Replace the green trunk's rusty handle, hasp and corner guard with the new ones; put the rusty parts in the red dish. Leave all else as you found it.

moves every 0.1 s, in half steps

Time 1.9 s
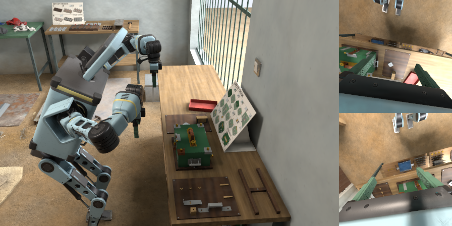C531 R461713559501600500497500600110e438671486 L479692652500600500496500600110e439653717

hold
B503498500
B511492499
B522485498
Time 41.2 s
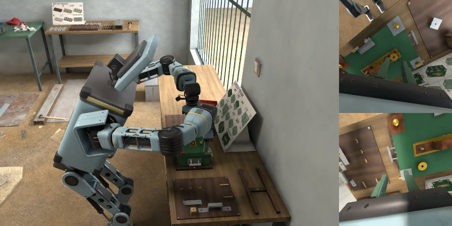C531 R547737551499600500504500600045e503679488 L532734604500600500566500575032e500673674

R507514430498592500500e479502452
R507514430498592500500e477498454
R505516430500592500500 L500500500
R507518428500592500500
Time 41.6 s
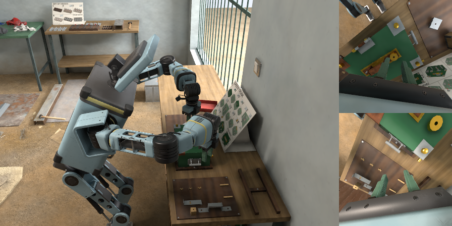C531 R549740535500600500567500574045e498679478 L532734604500600500566500575032e500673674

R508522426500592502500
R507520428500592502500
R507522430500592500500
R507522428498592500500e477502468
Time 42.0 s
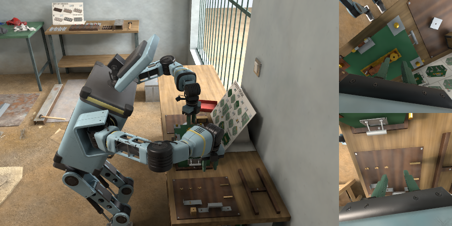C531 R550745520499600501599501514045e492682469 L532734604500600500566500575032e500673674

R508522426498592502500
R507522428500592500500
R505524428498592500500
R505522428498592500500
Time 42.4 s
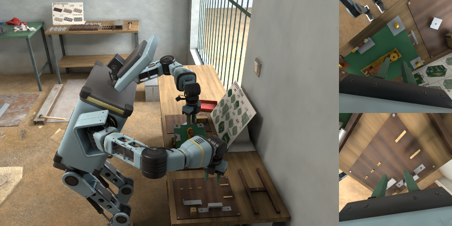C531 R552749504500600501585501447045e487683463 L532734604500600500566500575032e500673674

R507524428498592500500e485506481
R507524428498592502500e482504483
R507522432498588502500e484506485
R505518444498572500500
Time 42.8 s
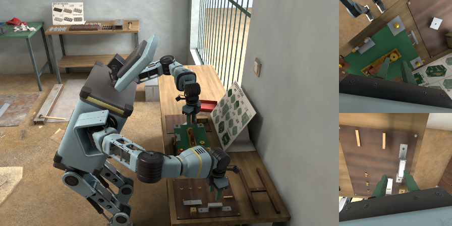C531 R553754488499600501531501405045e484685459 L532734604500600500566500575032e500673674

R502514460498552500500
R501506480498528500500
hold
hold
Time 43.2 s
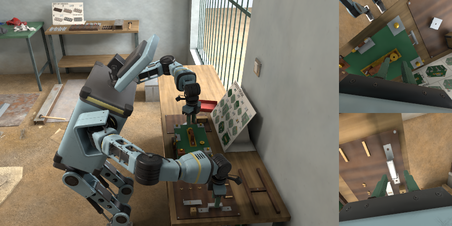C531 R554756483500600500507500400045e483686458 L532734604500600500566500575032e500673674

L496522497500506500500
L495542493500510500500
L495546495
L498534498500502500500
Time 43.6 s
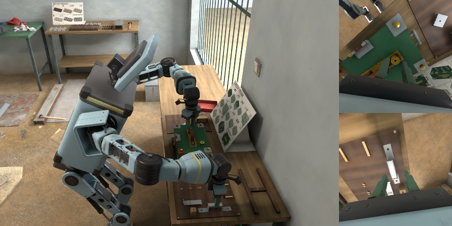C531 R554756483500600500507500400045e483686458 L531741603500600500569500572032e501677673

L500518500500502500500
L500506500
hold
L500500500500500500482
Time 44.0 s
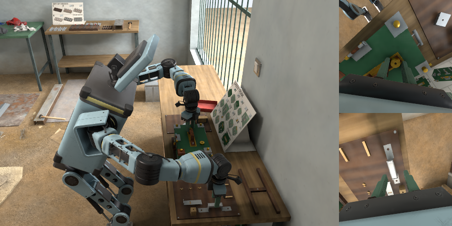C531 R554756483500600500507500400045e483686458 L531743603500600500570500572032e501678673

hold
hold
hold
L500500500500492500500
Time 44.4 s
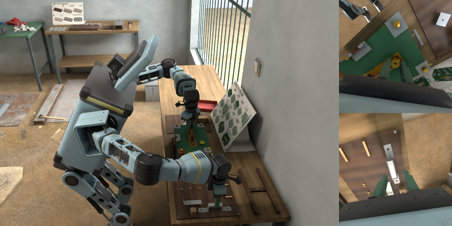C531 R554756483500600500507500400045e483686458 L531743603500600500570500572025e501678673

L500500500500454500500
L500498500498412498500e498490502
L500498500498394498500
L500498500500390500500e498486498
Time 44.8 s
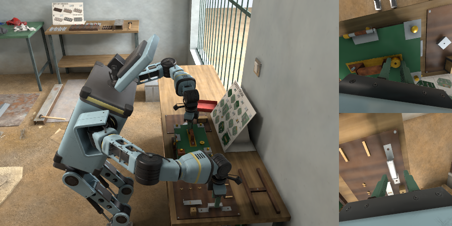C531 R554756483500600500507500400045e483686458 L531743603500600500523500597025e501677673

L500498500500390500500
L500498500498390500500e500486498
L500498500498390498500
L500498500498390498500e496482497
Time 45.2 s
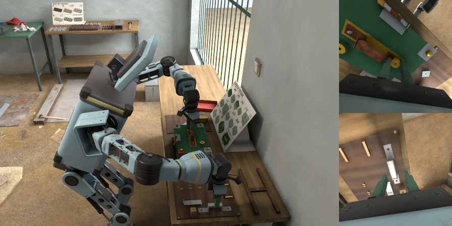C531 R554756483500600500507500400045e483686458 L531743603500600500444500583025e501674673

L500498500498390498500
L500498500498390498500
L502498500498392498500
L502498500498392498500e497480493
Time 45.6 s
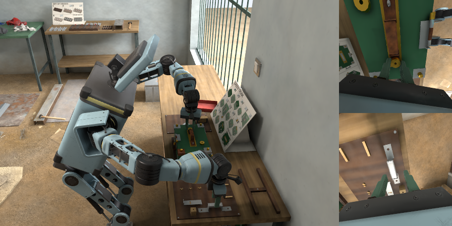C531 R554756483500600500507500400045e483686458 L531743603499600500401499515025e501672672

L502498500498390498500
L502498500500390498500
L502498500500390498500
L502498500500390498500e495478495
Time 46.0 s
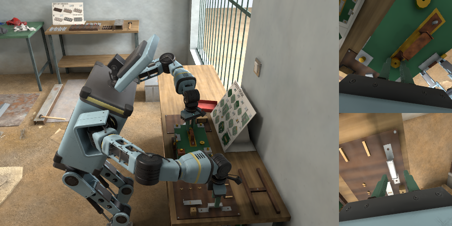C531 R554756483500600500507500400045e483686458 L531743603499600500422499437025e500668671

L500498500500390498500
L500498500500390498500
L502498500500390498500
L502496500500390498500e494472487
